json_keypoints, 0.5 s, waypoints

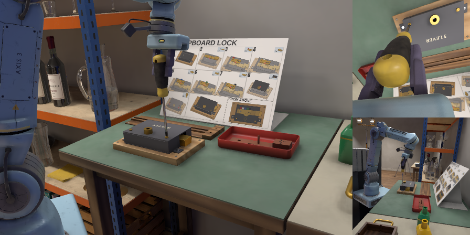R 421 55 233, -24 -11 -96, -41 91 0, 31. Base. Camera 124 -684 375, 40 86 -32, 90 -44 -7
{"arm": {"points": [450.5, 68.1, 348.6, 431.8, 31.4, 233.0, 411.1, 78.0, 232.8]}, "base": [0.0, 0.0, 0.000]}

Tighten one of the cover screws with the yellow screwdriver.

{"arm": {"points": [460.0, 54.4, 344.6, 428.3, 43.9, 228.9, 427.8, 64.3, 229.0]}, "base": [0.0, -0.1, 0.000]}
